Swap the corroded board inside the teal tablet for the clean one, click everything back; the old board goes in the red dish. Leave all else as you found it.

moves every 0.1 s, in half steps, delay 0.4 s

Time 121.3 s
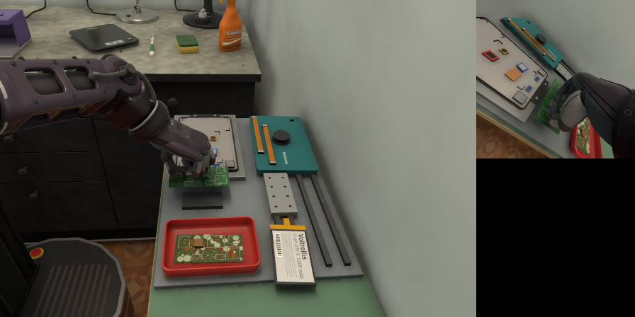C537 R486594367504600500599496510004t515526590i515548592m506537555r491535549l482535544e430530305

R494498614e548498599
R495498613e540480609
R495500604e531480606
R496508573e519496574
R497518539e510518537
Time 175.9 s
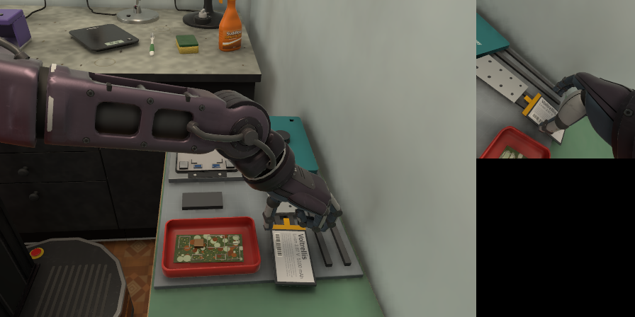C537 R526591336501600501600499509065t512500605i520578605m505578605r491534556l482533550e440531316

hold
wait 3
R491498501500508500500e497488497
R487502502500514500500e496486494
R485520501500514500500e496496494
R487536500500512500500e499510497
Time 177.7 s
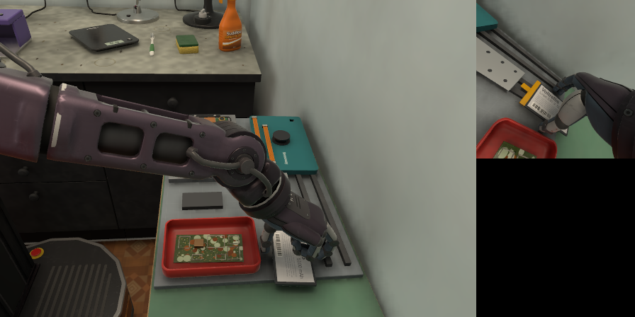C537 R525599331500600500600500500065t512500605i520578605m505578605r491534556l482533550e440533316

Rt500504500i500495500m500495500
Rt500504500i500495500m500495500
Rt500499500i500499500m500499500
Rt500507500i500497500m500497500r500500499l500500499
Rt500509500r500500498l500500498
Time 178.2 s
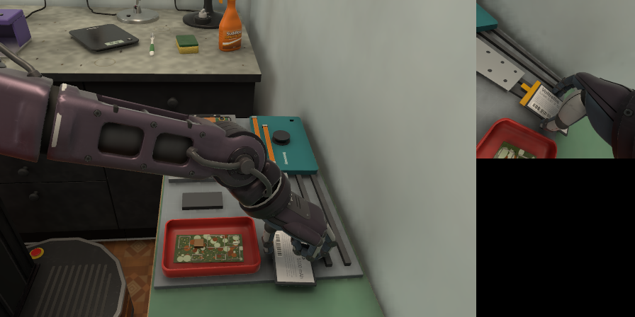C537 R526599331500600500600500500054t513505605i520571605m505572605r491534556l482533550e440533316

Rm500497499r500500497
Ri500496500m500496499l501501498
Rt501508500r500500498
Rr500501498l500501499
hold
hold
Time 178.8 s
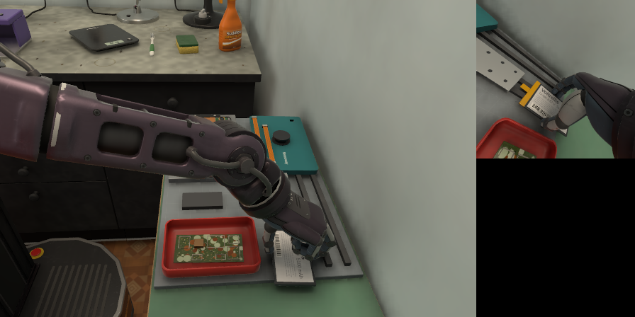C537 R525599331500600500600500500050t512507605i520570605m505570605r491534553l482533548e440533316

hold
R497498501
hold
R499496502
R499496502t500507500i499495500m500496500
R499486502t500508499i499494499m500495500l501500499
R497470503t500509498i500494499m500494499r500500499
R488460517t500510499
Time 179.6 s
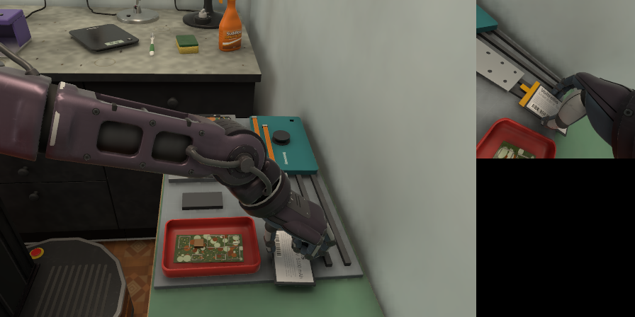C537 R525598331500600500600500500045t513510605i520568606m505568605r491535551l482534547e440532316

R473462541t501511498i500495499m500493498r500500498l500500499
R462474567500498500500t501513498r500501498l500501499e484484484
R454486583500496500500t501514498i499494499m500492498l500501498e491486490
R447496590500496500500t501515498
R445498595500496500500t502517497i499493499m499491498r500501499
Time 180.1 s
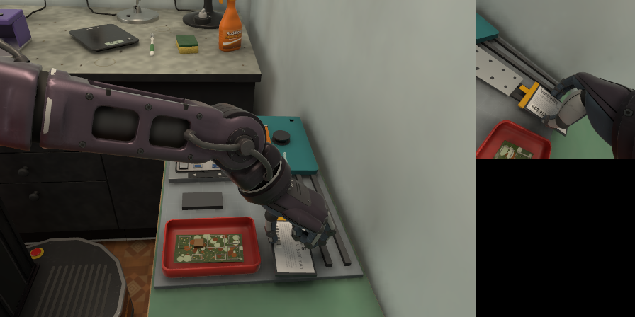C537 R524593333500600500600500500041t512512605i520564605m506566605r492535551l482534546e439530315

R445498595500496500500
R446498593500496500500
R446498593500496500500e512490519
R446498593500496500500r500500498l500500499e518490527
R446498593499494502500e522488535
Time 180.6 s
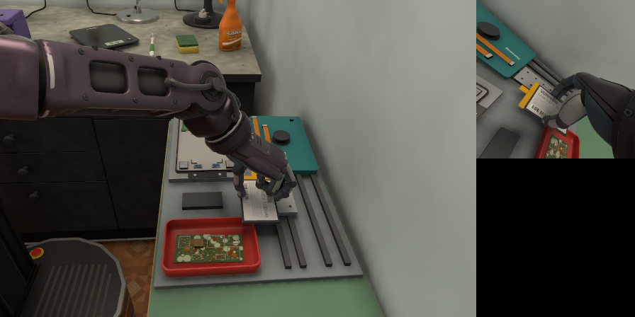C537 R513591354500600500600500503041t512511604i520564605m505566605r492536549l482535544e438525314

R446498593e524492540
R447498590500496500500e525492545
R449500586500496500500
R459506568
R475516542502498501500
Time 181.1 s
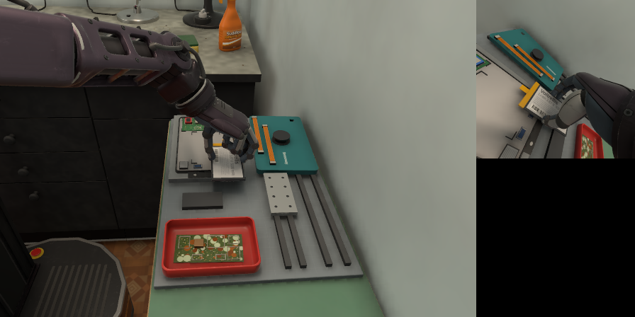C537 R499591377500600499600500507041t512512604i519564605m505566605r492536547l482535543e442523320

R489518519502498501500
R495512507
hold
hold
hold
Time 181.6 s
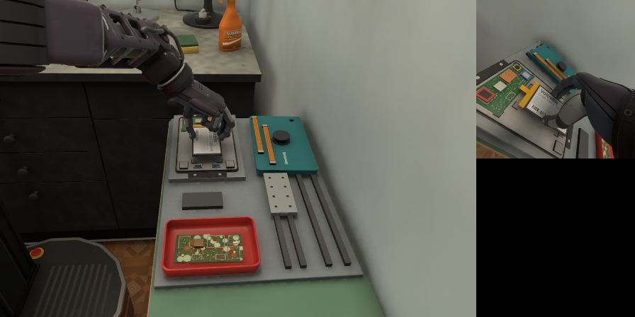C537 R490592392500600499600500509041t512512604i519564605m505566605r492536547l482535543e447523330

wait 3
R499508502499502497500
R499516502499504497500
R499522502499504497500
R499520502
R497520501
R497526501
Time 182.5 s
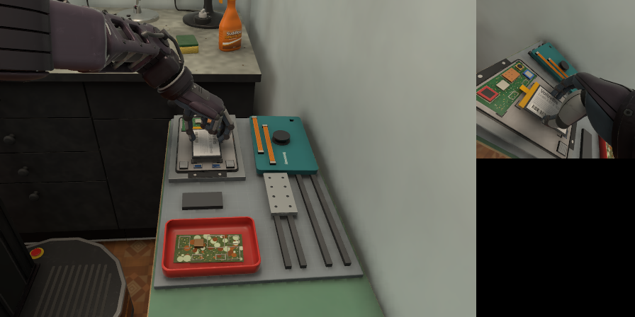C537 R490594393500600500600500509041t512512604i519564605m505566605r492536547l482535543e448525331

R497526501
hold
R498526499
hold
hold
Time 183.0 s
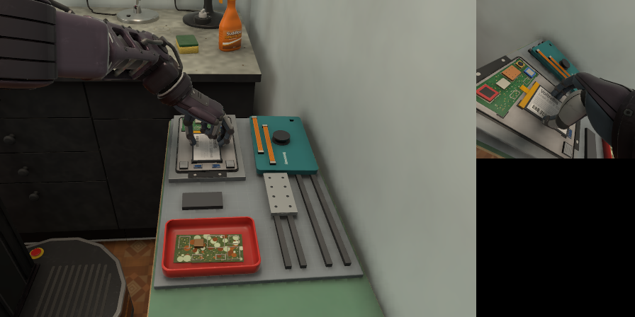C537 R490597393502600499600498507041t512511604i519564605m505566605r492536547l482535543e448527331

R498518499
R498508499
R497504501e501492504
R497500501e501490504
R497498501t501511499i500498500m500496499r500499501l500500501e500496500
R497496501t501499501i500507501m500505500r500498505l500499503e499496497
Rt501490500i500513500m500511500r500497506l500499504e499498497
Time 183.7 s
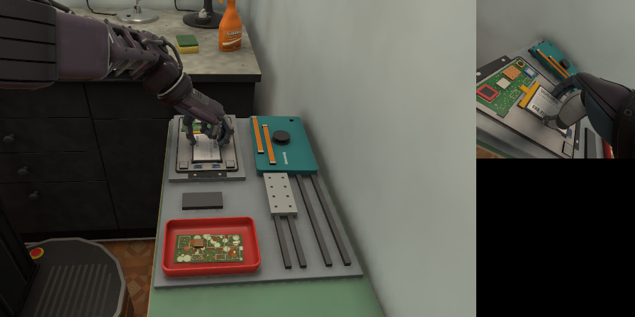C537 R490597393502600499600498507041t512511604i519564605m505566605r492536547l482535543e448527331

R499496502t500488500i500514500m500512500r500499506
R499496502m500507500r500500504
Ri500503500r500501503l501499503
Rl501499503
Rl500500501
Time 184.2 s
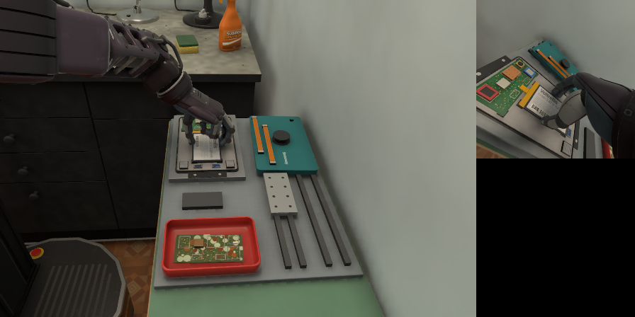C537 R490596393501600499600499507053t513507605i520573606m505574605r492533552l482534546e448526331

Rl500500501
R497494501
R497482501
R497474501
R499472502
R499480502
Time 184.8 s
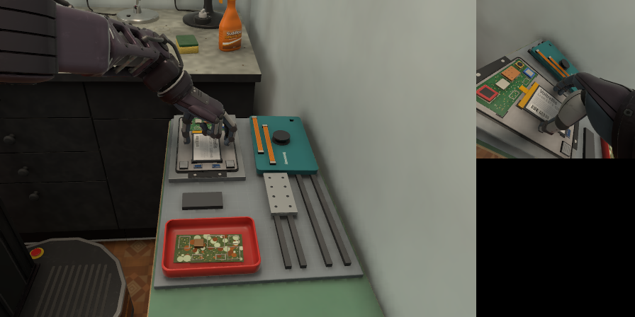C537 R490596393501600499600499507066t512500604i520579605m505578605r492534556l482533549e448526331

R499488502
hold
hold
hold
hold
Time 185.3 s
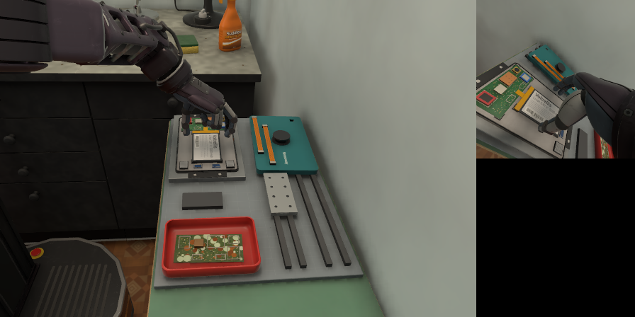C537 R490591393501600499600499507066t512500604i520579605m505578605r492534556l482533550e447523331

Rt500498500i498503500m499490499
Rt500494500i496507500m499473487
Rt500491499i494509498m500462468
Rt500492499i495507498m501471464
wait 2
Rm500499494
hold
